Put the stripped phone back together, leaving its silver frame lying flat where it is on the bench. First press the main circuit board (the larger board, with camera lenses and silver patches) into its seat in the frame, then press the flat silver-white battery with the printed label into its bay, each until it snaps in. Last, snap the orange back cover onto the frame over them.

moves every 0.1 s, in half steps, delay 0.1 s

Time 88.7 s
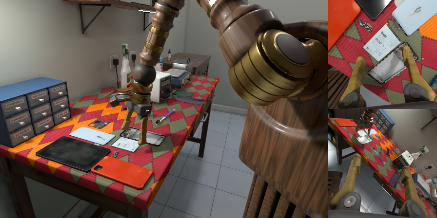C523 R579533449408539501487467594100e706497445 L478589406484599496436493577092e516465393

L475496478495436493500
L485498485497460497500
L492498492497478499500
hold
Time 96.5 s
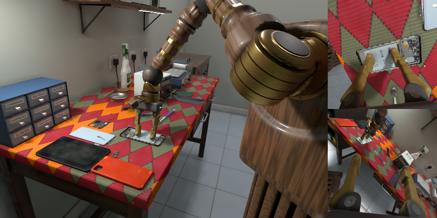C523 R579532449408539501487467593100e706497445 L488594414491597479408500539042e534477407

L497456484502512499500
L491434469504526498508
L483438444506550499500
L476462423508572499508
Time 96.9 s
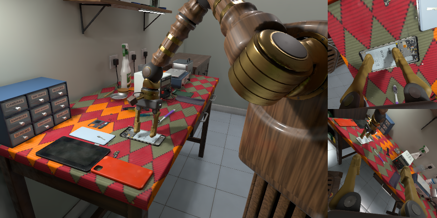C523 R579533449408539501487467594100e706497445 L487589413490597480410500544053e534472404

L470484409506588499500
L469494402505596502507
L470496400504598505500
L470498400503600507508
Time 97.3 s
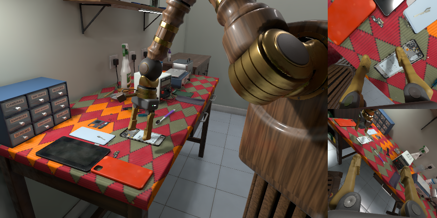C523 R579533449408539501487467594100e706497445 L482585400484598489436498577068e523461393

L470500400500600511500
L471500401499598513507
L471498401496598517500
L473498405495594519504e448514465
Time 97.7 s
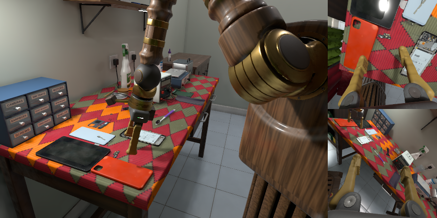C523 R579533449408539501487467594100e706497445 L477584385476597501485495599084e509457380

L477498416494580518500
L483500434496562515500
L488498457496540510500
hold
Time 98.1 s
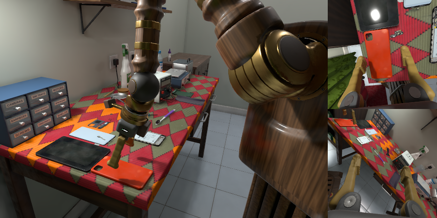C523 R579532449408539501487467594100e706497445 L473584372470595512531498595088e501458372

hold
hold
L500500496
hold
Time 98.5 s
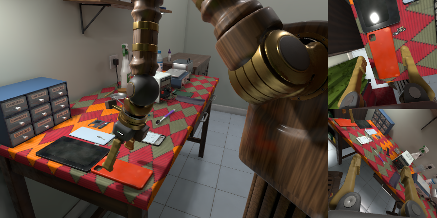C523 R579533449408539501487467594100e706497445 L472584369469594513540500592088e499458372

L500502496
L500512496
L500528496
L502544495
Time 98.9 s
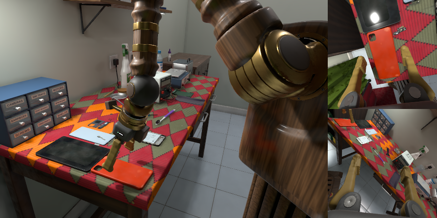C523 R579533449408539501487467594100e706497445 L472585369469594513539500592088e499459373

L502552495
L502548495
L502536495
L501522497
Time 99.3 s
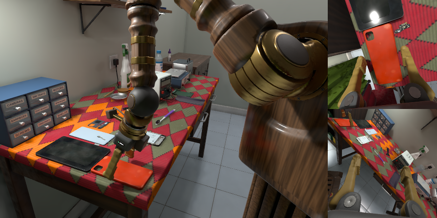C523 R579533449408539501487467594100e706497445 L473592369469594513539500592088e495467378

hold
hold
L501500497501500502485
hold
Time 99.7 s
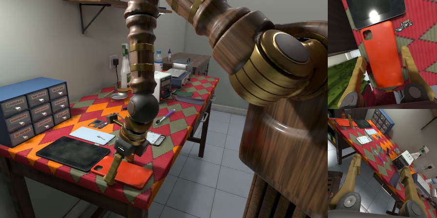C523 R579533449408539501487467594100e706497445 L473595369469594513539500592088e494471380

hold
hold
L500500496
L500500496500500500495
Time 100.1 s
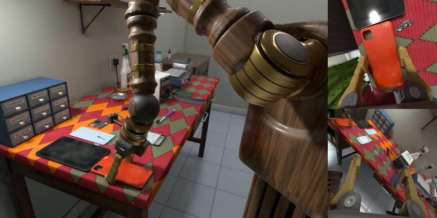C523 R579533449408539501487467594100e706497445 L473595369468594513539500592076e494471380

hold
hold
L500482496
L501462497
L502434510e544430477
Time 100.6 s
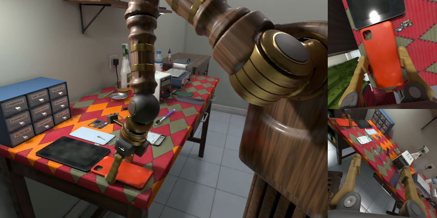C523 R579533449408539501487467594100e706497445 L473595369468594513539500592076e494470380

L505420526e564418477
L512434564
L520458598
L527482625500500500500
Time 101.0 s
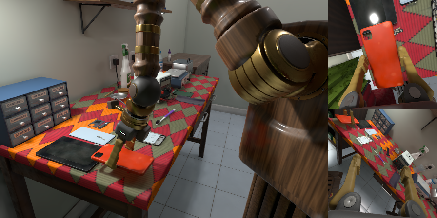C523 R579532449408539501487467593100e706497445 L473584373468594513539500592076e502459376

L530496637
L529510635
L528520627502498499500
L525528605
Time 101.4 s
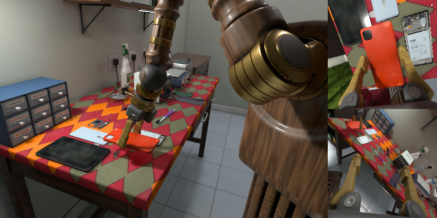C523 R579533449408539501487467594100e706497445 L477582393468594513539501592076e516457386

L520530576
L513522545
hold
hold
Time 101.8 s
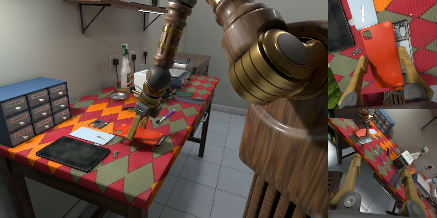C523 R579533449408539501487467594100e706497445 L480587408468594512538501593076e522462394

hold
hold
hold
L505504511504500500500
L511512526507502501500
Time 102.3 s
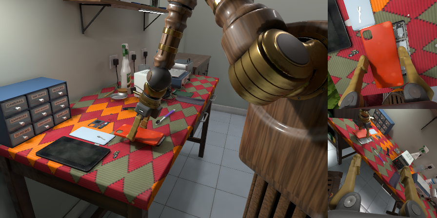C523 R579533449408539501487467594100e706497445 L481587409468594513538500593076e522463395

L515520541511502500500
L518524547511502500500
L515524539511500500500
L508520525
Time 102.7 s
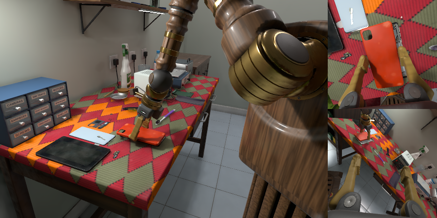C523 R579533449408539501487467594100e706497445 L482590414468593517539496592076e523466397

L504514514
L499508509
L500504504498500501500
L499504503496500500500
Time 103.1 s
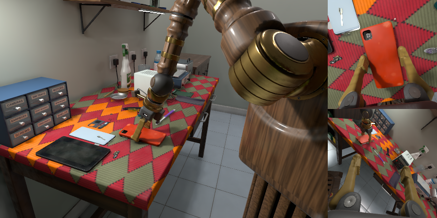C523 R579533449408539501487467594100e706497445 L483593418468593520538493592076e524469399

L500504500493500499500
L500504500491500499500
L500504500491500499500
L500504500492500501510
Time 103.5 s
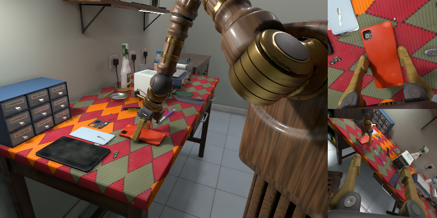C523 R579533449408539501487467594100e706497445 L483594419469593517538496592076e524469400

L500502500494500501506
L501502497
L501500497
hold
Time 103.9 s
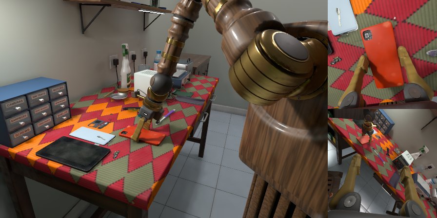C523 R579533449408539501487467594100e706497445 L483594419468594513538500592076e526470401

hold
hold
hold
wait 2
L503488497
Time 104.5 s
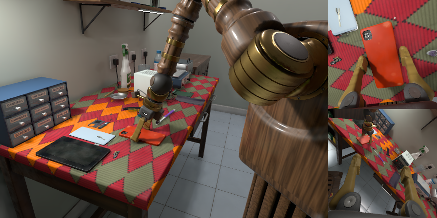C523 R579533449408539501487467594100e706497445 L483595419468594513538500592082e526470401

L502478495500500500468
L502478495
hold
hold
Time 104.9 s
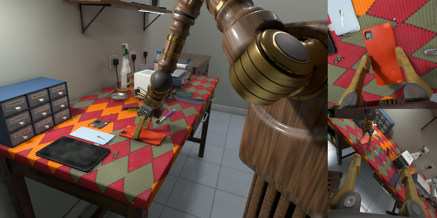C523 R579533449408539501487467594100e706497445 L483592419468594513538500592054e526468400

hold
L501504497
L501510497
L501516497
L501518497
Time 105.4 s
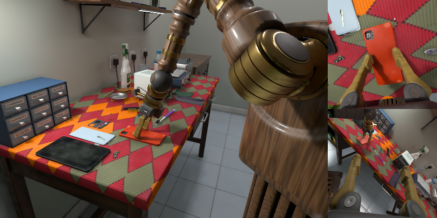C523 R579533449408539501487467594100e706497445 L483592419468594513538500592050e526468400

L501524497
L501528497
L501530497
hold
